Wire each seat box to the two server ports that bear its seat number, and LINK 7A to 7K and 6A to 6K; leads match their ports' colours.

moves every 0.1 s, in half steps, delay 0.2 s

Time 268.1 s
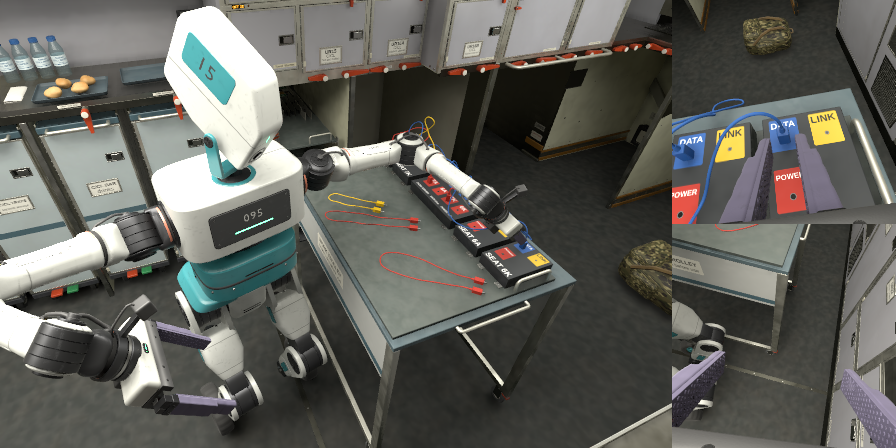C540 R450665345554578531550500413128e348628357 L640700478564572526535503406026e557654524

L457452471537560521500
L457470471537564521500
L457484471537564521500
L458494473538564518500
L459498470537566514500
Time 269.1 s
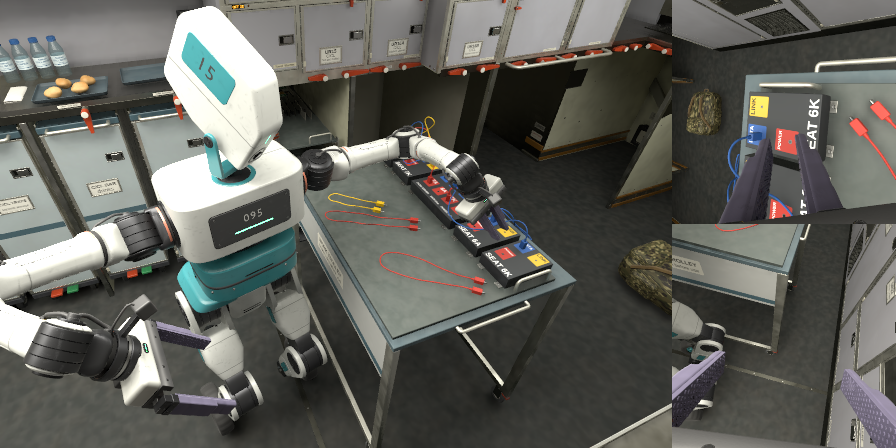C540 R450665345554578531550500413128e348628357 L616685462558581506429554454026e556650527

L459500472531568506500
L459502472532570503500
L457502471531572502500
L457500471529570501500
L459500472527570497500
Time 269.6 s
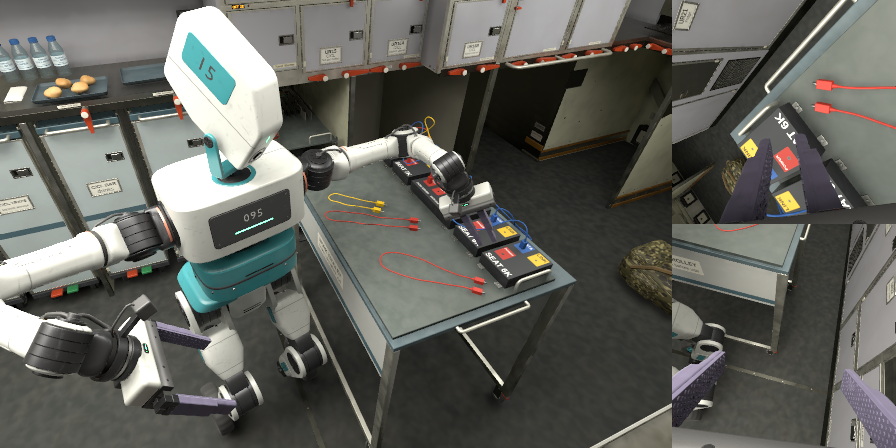C540 R450665345554578531550500413128e348628357 L604685454554584495419553525026e555650528

L459500472528572494500
L458502473528572494500
L458504473527570492500
L459508472526570491500
L460512474526572489500
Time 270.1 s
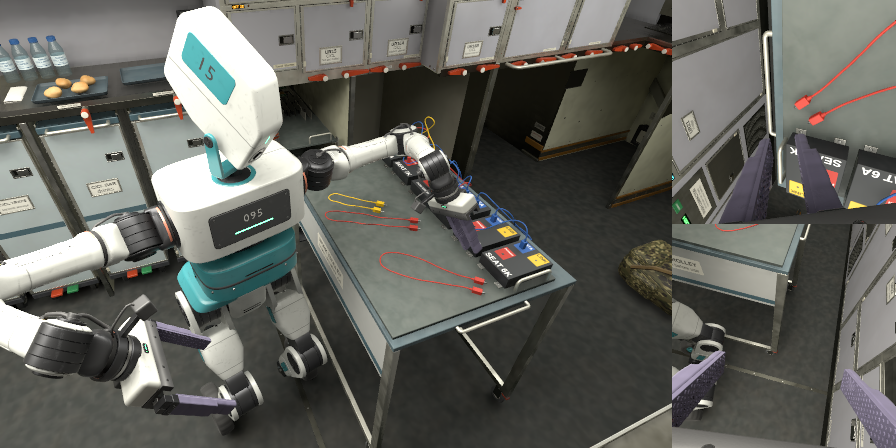C540 R450665345554578531550500413128e348628357 L592685446549585482459540582026e554649530

L460516474525572487500
L460518474524572485500
L462526473523572483500
L465534476521570482500
L470546482518562481500
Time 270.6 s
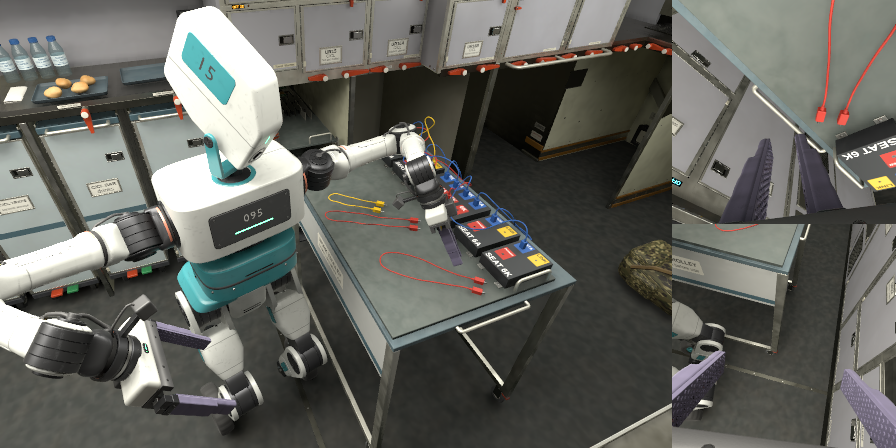C540 R450665345554578531550500413128e348628357 L581689438544585471527519595026e554649531

L479556487514552483500
L488556492509532490500
L497548497503512497500
L499528498
L500508500500500500500
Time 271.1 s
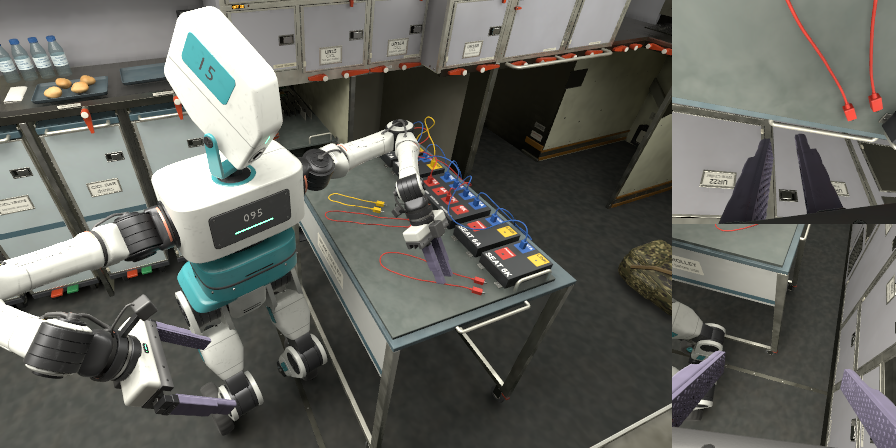C540 R450665345554578531550500413128e348628357 L575702434540584463567500574026e551648534

L498500501
hold
B500500501
B500500507
B500500520
L501500502 B500500534
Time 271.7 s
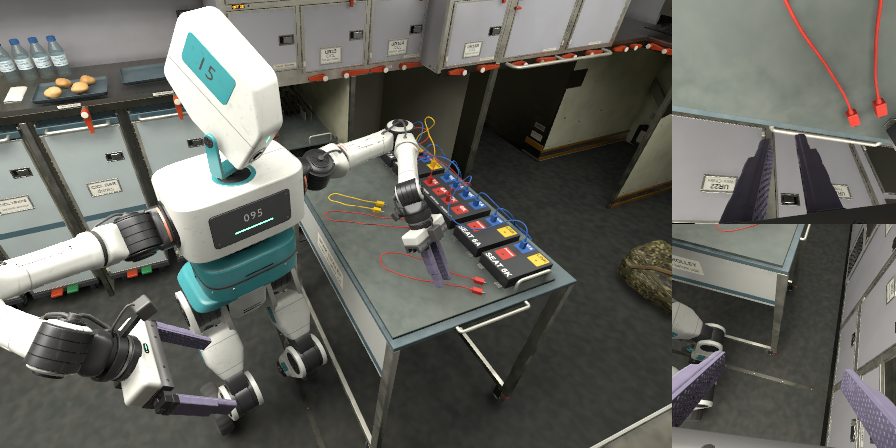C540 R450665345554578532550500414128e348628357 L575705435540584463568500574026e551648535

R503500501 B500500547
L501500502 B500500557
B500500565
L501500502 B500500570
R503500501 B500500572
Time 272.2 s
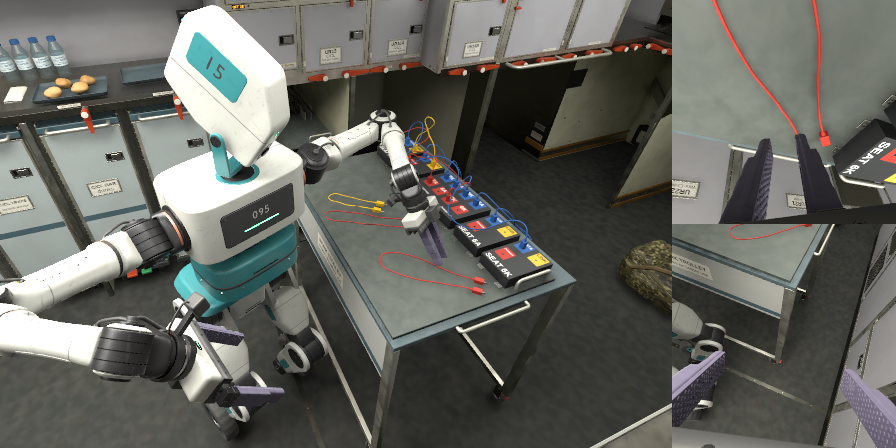C540 R470665349548578540564500423128e365628346 L578705459546584470554500584026e539648551

B500500571
R500500500 B500500567
B500500560
B500500551
B500500540
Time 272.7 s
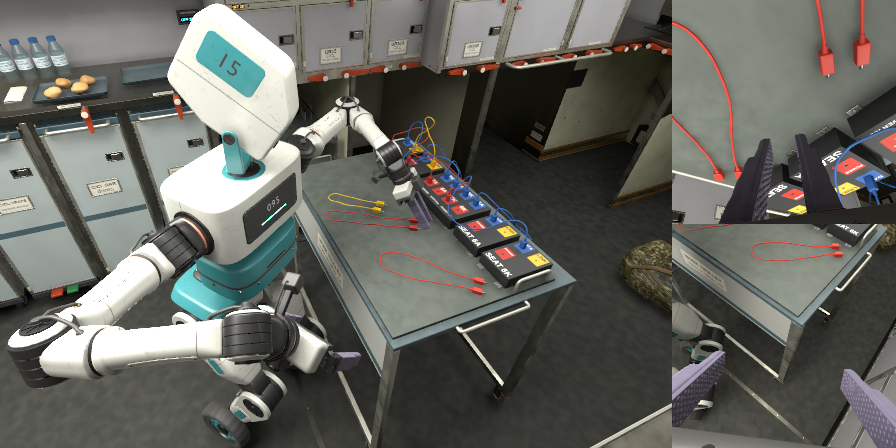C540 R499665364536578552582500443128e399628333 L574705499552584483530500595026e512648577

R499500498 L499500498 B500500527
B500500513
R497500497 L501500497
hold
hold
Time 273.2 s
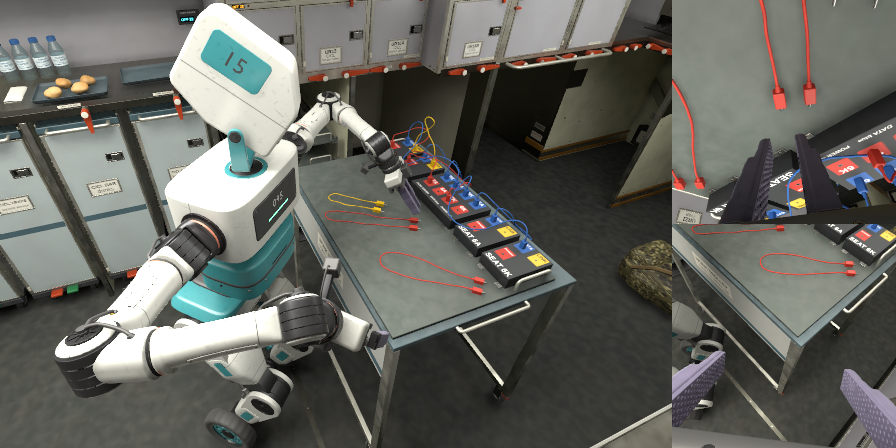C540 R510665372530578555588500452128e417628329 L569705514554584489519500598026e496648587

hold
L498518501
L496536502
L497552503
L499562503
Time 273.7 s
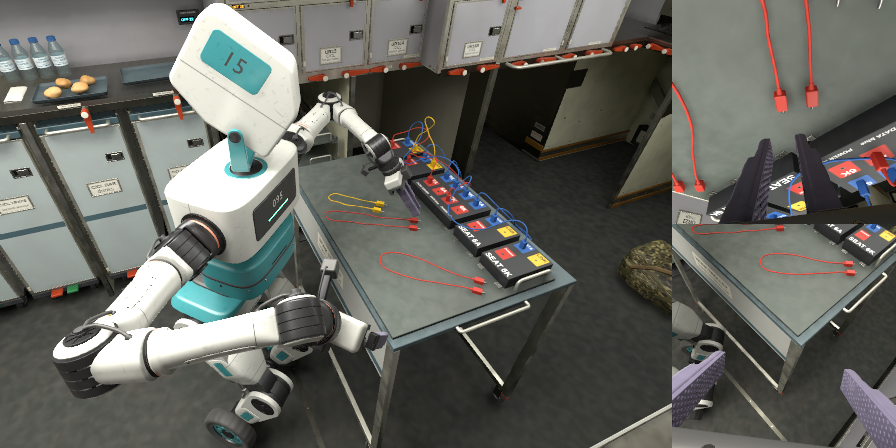C540 R510665371530578555588500452128e416629329 L569707514553584489519500598026e497648586

L499556503
L498546501
L498532501
L500522500
L500512500
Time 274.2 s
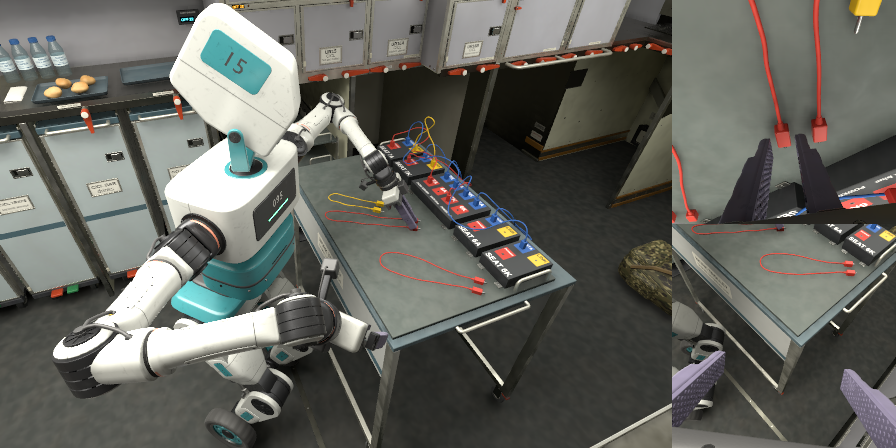C540 R510665372530578555588500452128e416629329 L569722514553584489520500598026e497649586

hold
hold
hold
L500500500500500500474
hold
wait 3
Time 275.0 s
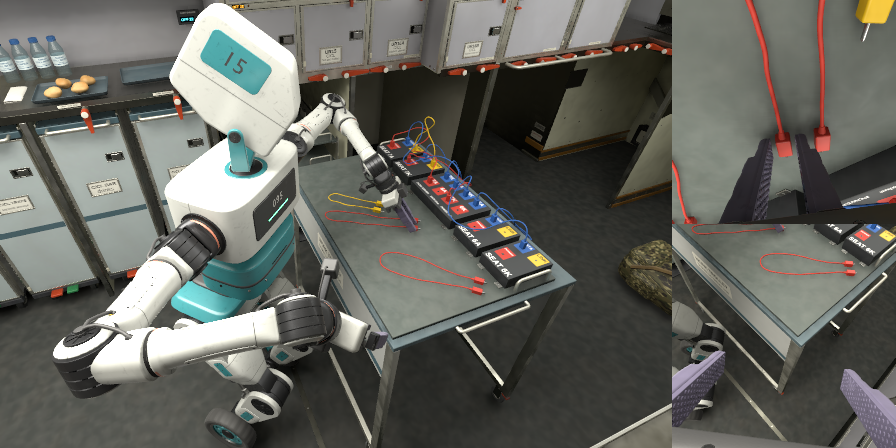C540 R510665372530578555588500452128e416629329 L569724514554584489519500598026e498650586

hold
L500484500
L500456500
L501426502
L500402500
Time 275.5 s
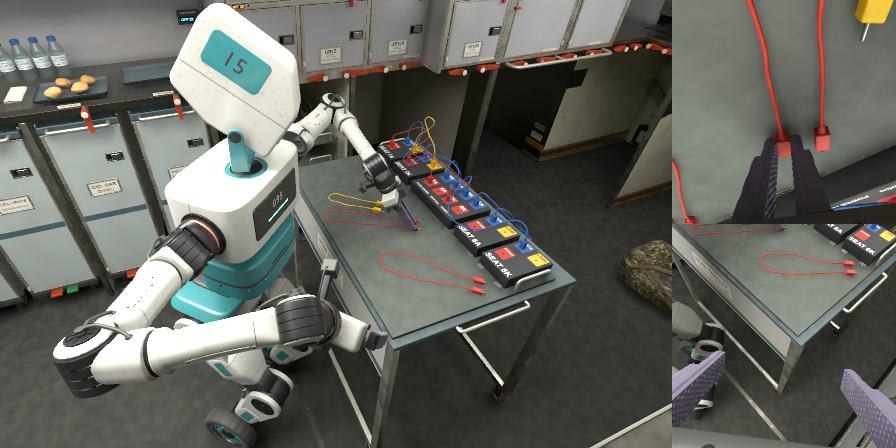C540 R510665372530578555588500452128e416629329 L569723514554584489519500598015e498649586

L503388501497494499500
L505382507493486499500
L512398517481472497500
L518426527466456493500
L523456533457444491500e458490514
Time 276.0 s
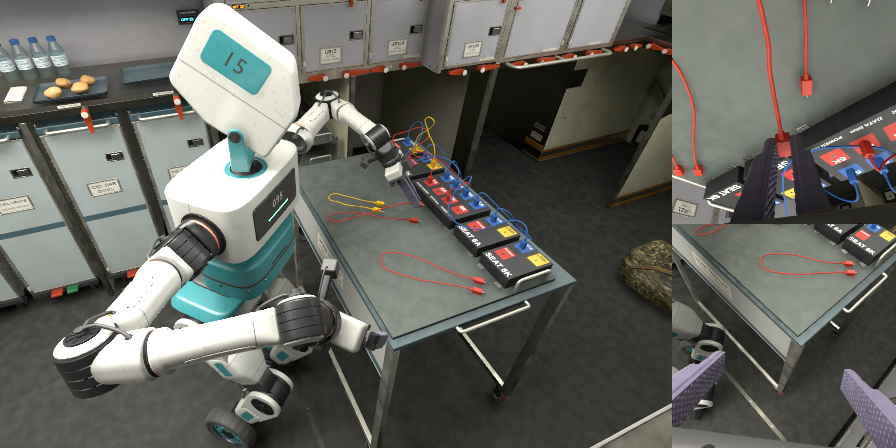C540 R510665372530578555588500452128e416629329 L569695515555583490514503599015e495647587

L526482535452440490500
L526498535450442491500
L524502535451446493500
L522500536449446494500
L522500536446446495500
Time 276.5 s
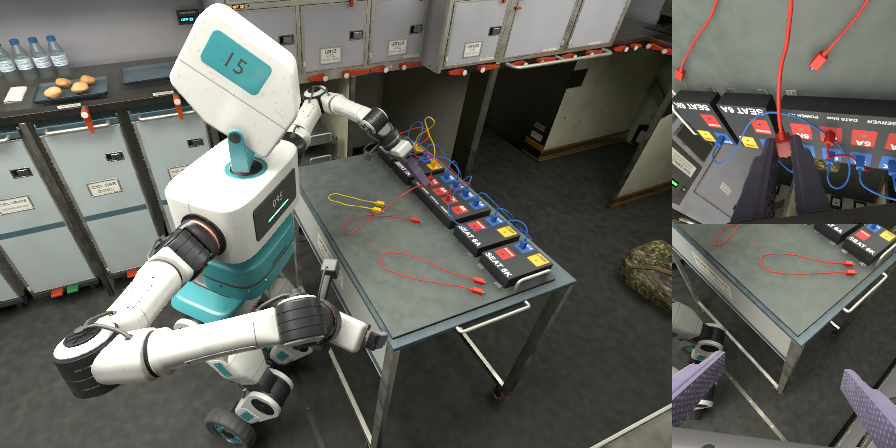C540 R510665372530578555588500452128e416629329 L575685524566574489468541585015e484644590

L523500533443448494500
L523500533443450494500
L523500533444452496500
L524500535442454497500e481514502
L522500536438454499500
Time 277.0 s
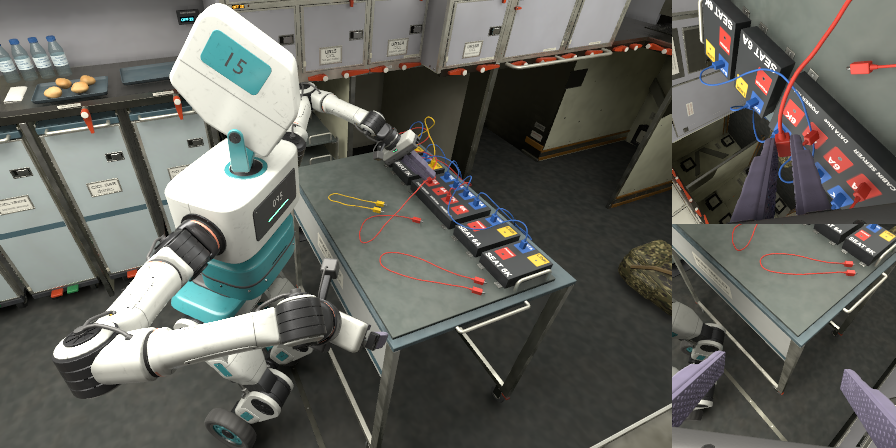C540 R510665372530578555588500452128e416629329 L582685534576564489441575529015e475642591

L521498534439454500500
L523500533440456502500
L523504533438456503500
L521508534436458504500
L521512534437458506500
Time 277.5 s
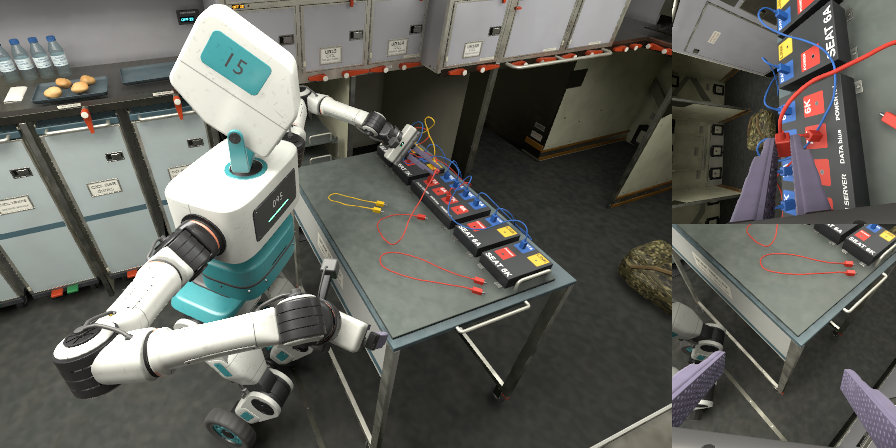C540 R510665371530578555588500452128e416629329 L588685543582557489444572459015e470645592

L521520532439458509500
L522530530439458509500e507522501
L518542527442460508500
L514554522449466507500
L508560514463476505500
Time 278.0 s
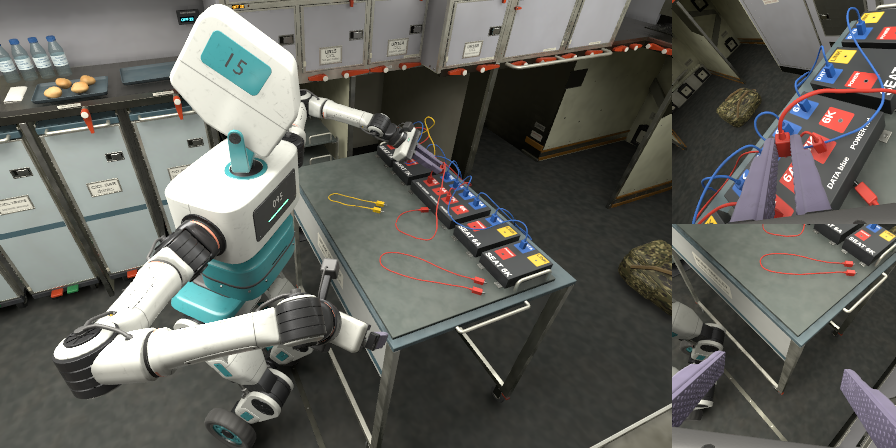C540 R510665371530578555588500452128e416629329 L594690552583555489469528409015e470649592

L504556505481488502500
L500540500
hold
hold
L500500500
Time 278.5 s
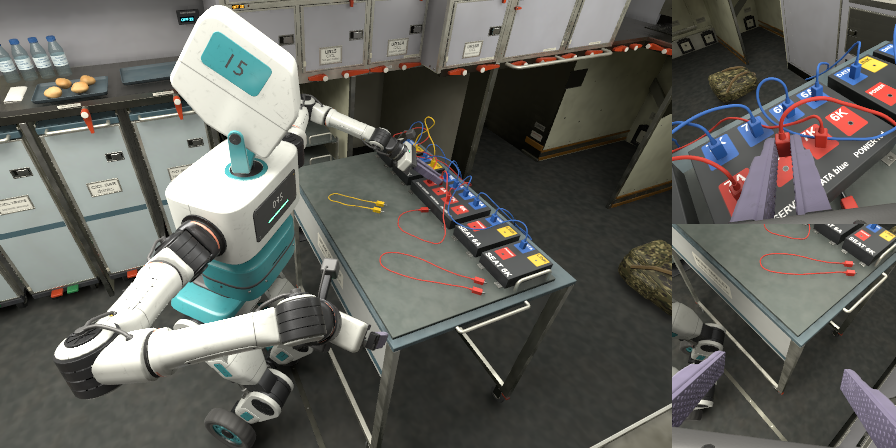C540 R510665372530578555588500452128e416629329 L596704556583554488487499401015e472653592

hold
L499508503
L500518504501500502500
L501522506
L502520504
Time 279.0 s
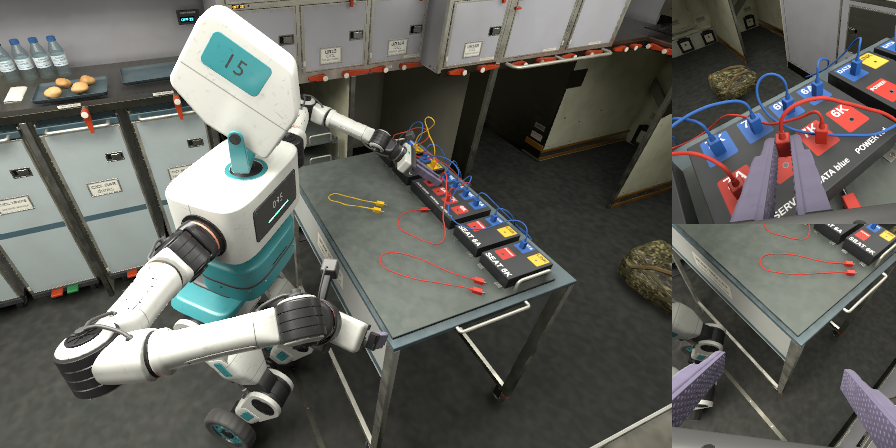C540 R510665372530578555588500452128e416629329 L596705556583554489487500401015e472653592

L500514500
L500512500
L500512500
L498518501499498503500
L498520501500498504500
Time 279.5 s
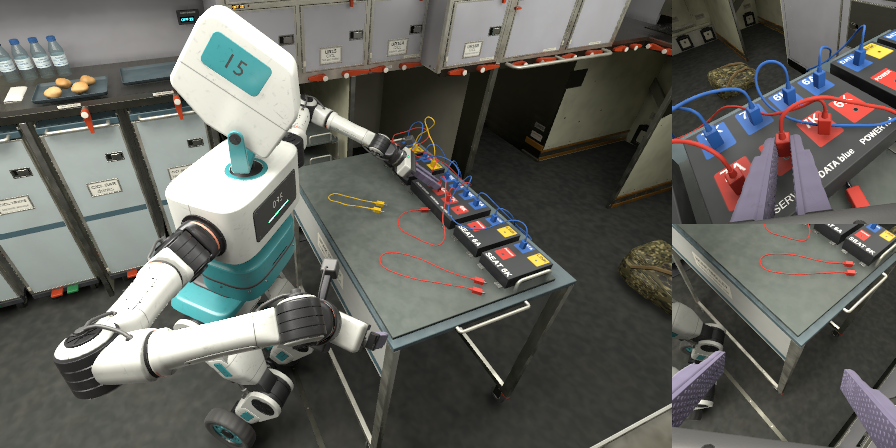C540 R510665372530578555588500452128e416629329 L596710556583555488486500401015e473653592

hold
hold
L496534502501500506500
L494552502500498511500
L494560502499498513500
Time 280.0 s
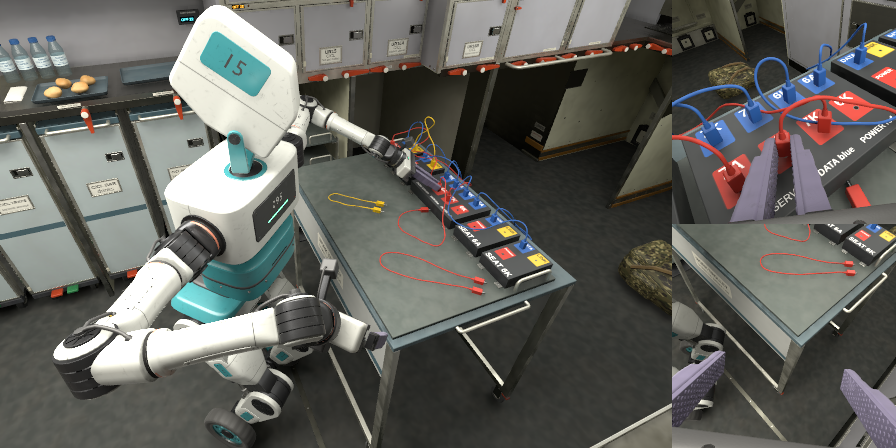C540 R509665371530578555588500452128e416629329 L596711556583555489487500401015e474654592

L493568503498498516500
L491572504
L491566504
L494540502500500515500
L496518502501500508500
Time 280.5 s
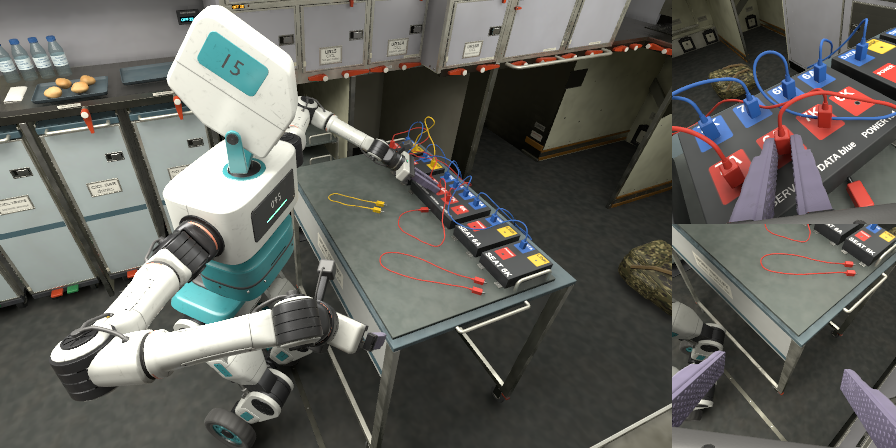C540 R509665371530578555588500452128e416629329 L596713556584553489488499401015e474655592

L500500500500500504500
L500488500500500500500
L500490500
L500494500500500500500
L500496500
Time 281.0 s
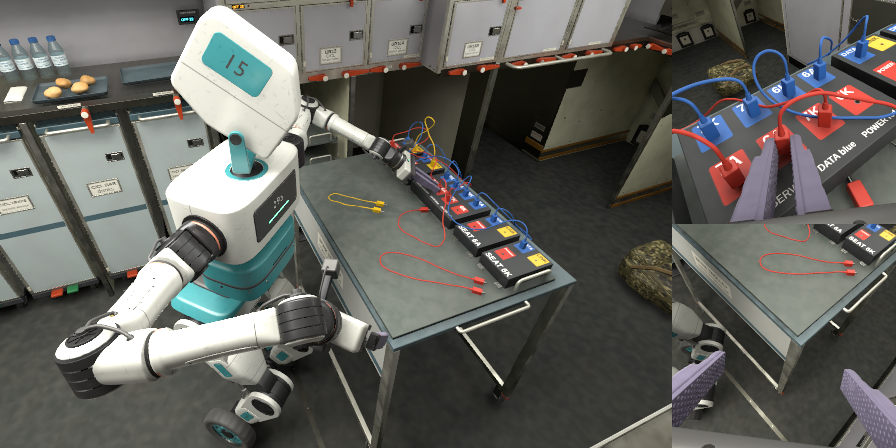C540 R510665372530578555588500452128e416629329 L596713556582555489487500401015e474654592

hold
hold
L498496501499500498511
hold
hold
hold
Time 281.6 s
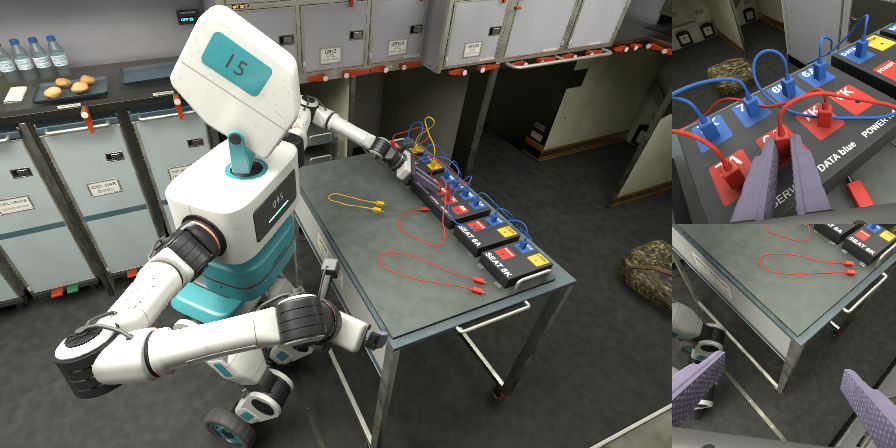C540 R510665372530578555588500452128e416629329 L596713556582556489487499401015e474654592

hold
hold
L488492503
L467474505
L456448504503502501500e447486503
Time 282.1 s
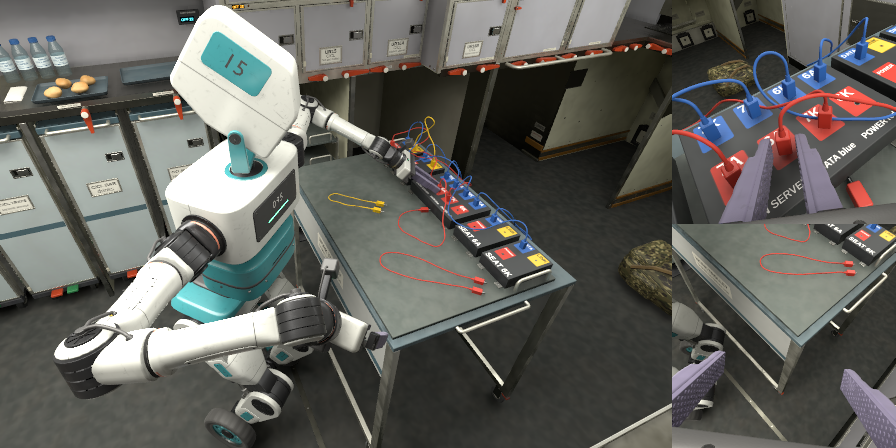C540 R510665372530578555588500452128e416629329 L596713557583555489487499401026e474654592

Re502496499 L458420503507504501500e445478500
L470408500520512502500
L485412491543524503500
L495430485557534506500
L497458484562538508500
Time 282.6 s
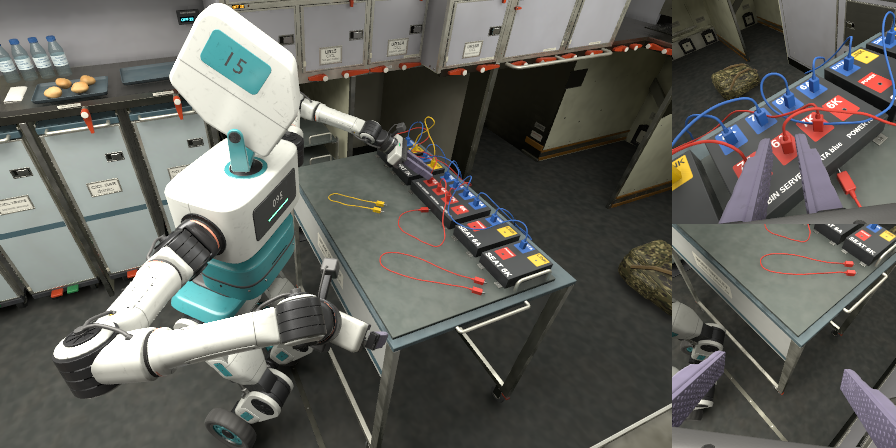C540 R510665372530578555588500452128e416629329 L586696558582557490483507402026e462648592

L497480484561540506500
L499492483560542507500e530496500
L499498483560544509500
L497500484558546508500
L495500485556546508500
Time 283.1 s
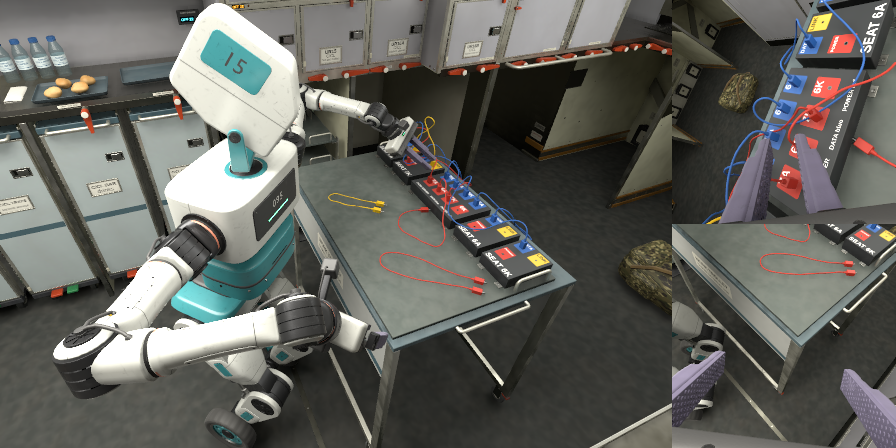C540 R510665371530578555588500452128e416629329 L585685553575566497450554432026e469643592

L497500484556548508500
L497500484556550508500
L498500486554550509500
L497500484554550509500
L497502484552552510500
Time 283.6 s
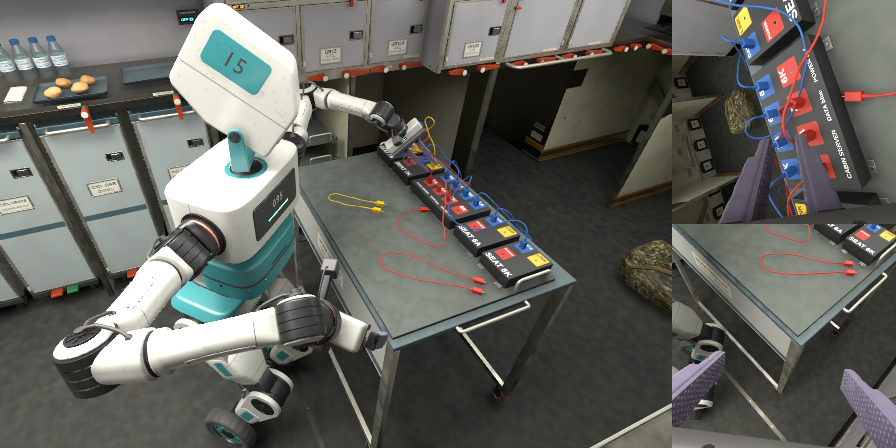C540 R510665372530578555588500452128e416629329 L584685549569572502428569497026e477641591

L497504484552554508500
L498508486549554507500
L496514486548554505500
L495522485548556505500e512506497
L497534484547556503500
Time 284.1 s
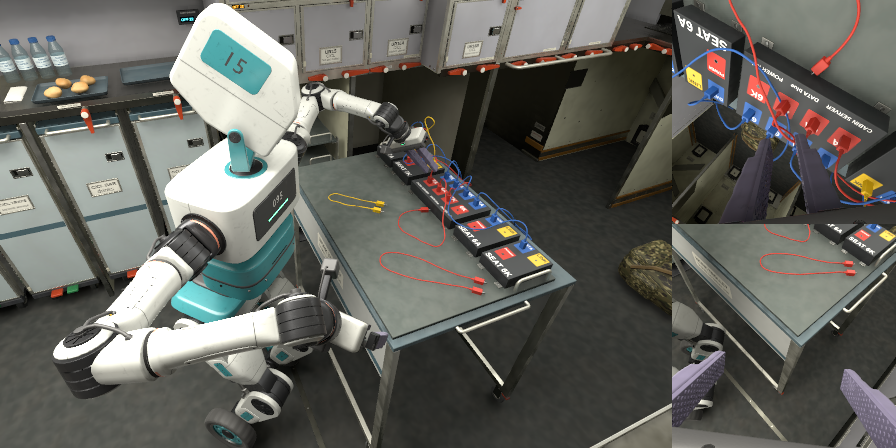C540 R510665372530578555588500452128e416629329 L584686544565576506438548562026e484642590

L498550486547556503500
L497568488543550503500
L499584492532538503500
L498582496519524503500
L499564498
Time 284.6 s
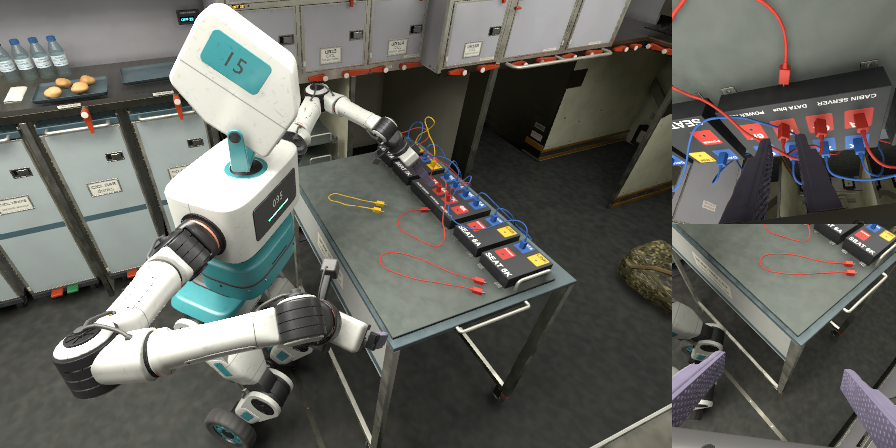C540 R510665371530578555588500452128e416629329 L583697540564576506480509598026e487642589

L499540498
L500518500
L500502500500500500500
L498498501
hold
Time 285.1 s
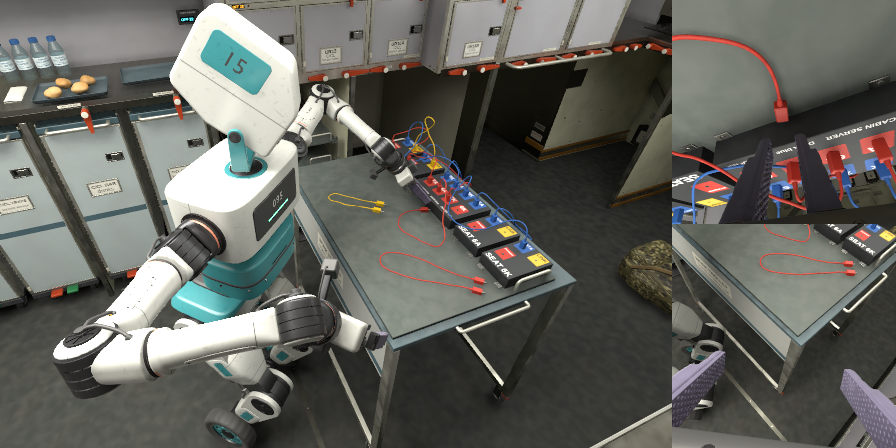C540 R510665372530578555588500452128e416629329 L583712540564576506491500600026e489643589

L501510502
L501526502500504500500
L501538502
L501540502500502500500
L500536500500502500500
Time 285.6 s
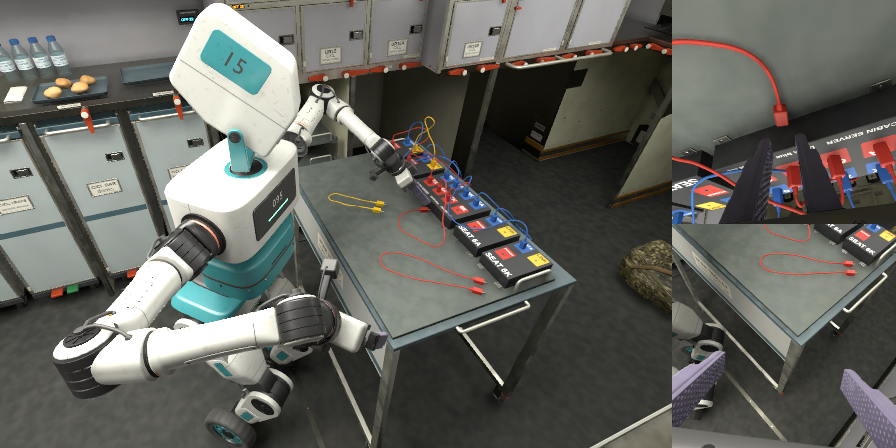C540 R510665371530578555588500452128e416629329 L583715540564577505492500600026e489643589

L499528498
L498518501
hold
L500500500
hold
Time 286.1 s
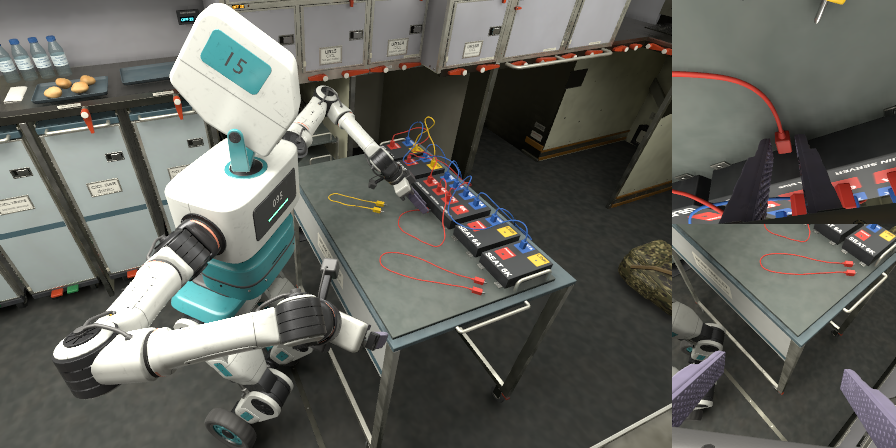C540 R510665372530578555588500452128e416629329 L583723540564576504493500600026e491644588

hold
hold
L500500500500500500474
hold
hold
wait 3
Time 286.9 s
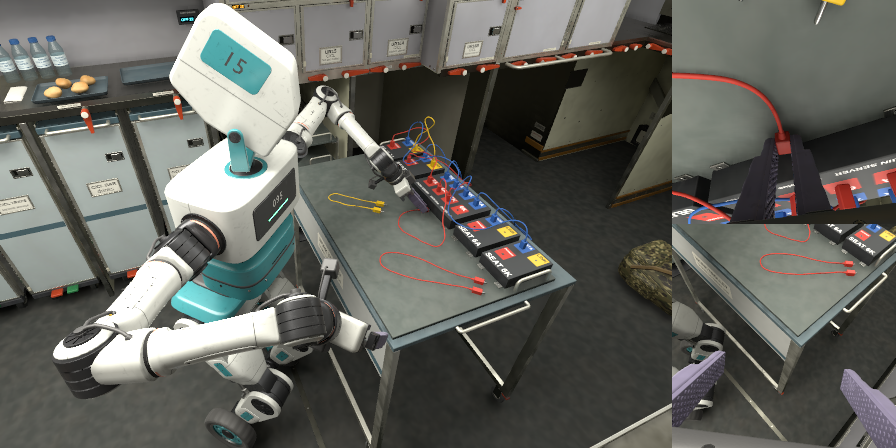C540 R510665372530578555588500452128e416629329 L583723540564576504493500600015e491644588

L500494500
L500470500
L500442500
L500416500e476488506
L502398499e478494505
L505388496493494499500
L509388492482488499500
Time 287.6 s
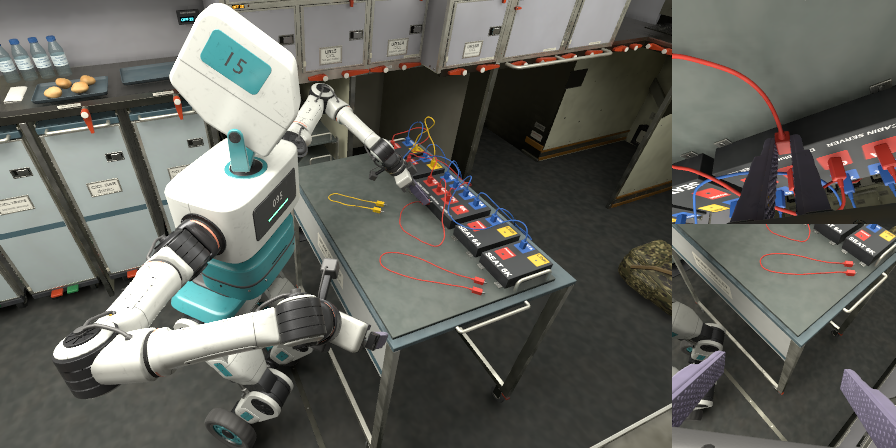C540 R510665372530578555588500452128e416629329 L583712540564576504493500600015e488642589

L517410484466476497500
L526440474450462496500
L532470469442456497500
L532492469441456500500
L530500469440458502500
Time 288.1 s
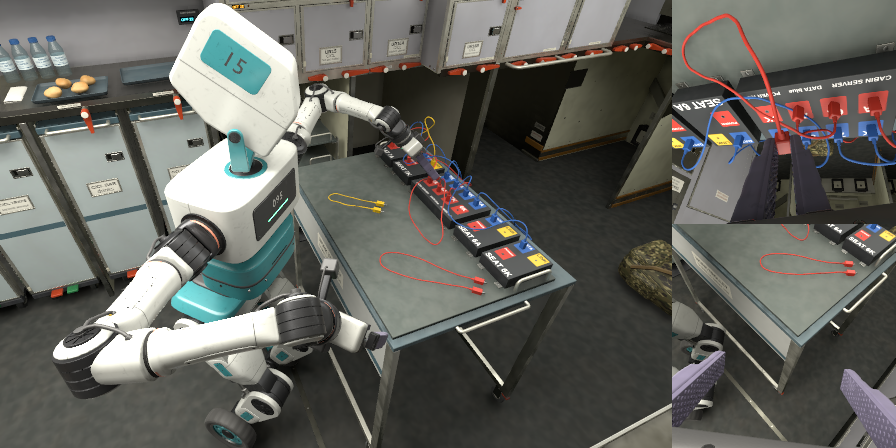C540 R510665372530578555588500452128e416629329 L586686536566575497475525594015e487643589

L530500469440458502500
L529500468441456504500
L531500467440456507500
L532500469441456510500
L530502469442456512500
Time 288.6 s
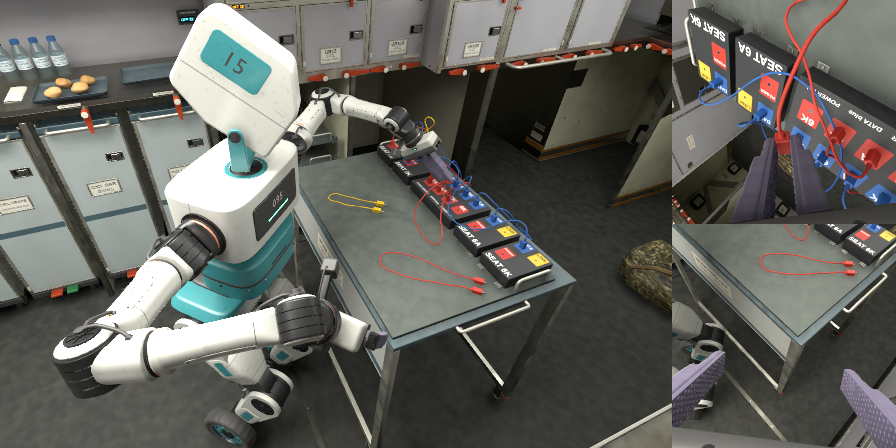C540 R510665372530578555588500452128e416629329 L595685528568571483443566549015e492646588

L529500468442456512500
L529500468442456512500
L530500469443456514500
L530504469443456518500
L529508468445456520500
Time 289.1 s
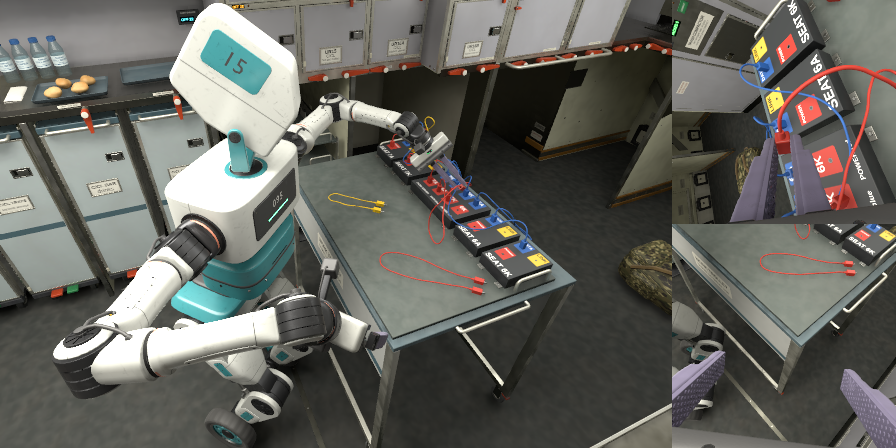C540 R510665372530578555588500452128e416629329 L604685519570566474429568481015e500649585

L530514469447454519500
L530522469448452521500
L528534470448452521500e533518477
L525552476454458520500e523514483
L516562482463466516500
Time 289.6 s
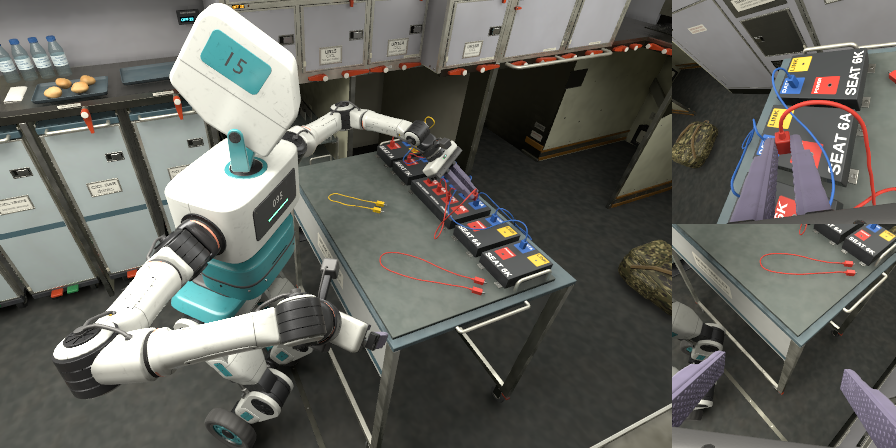C540 R510665372530578555588500452128e416629329 L612688510571564470441530425015e509655580

L507560491478480510500
L501550497493492503500
L500528500497498499500
hold
hold
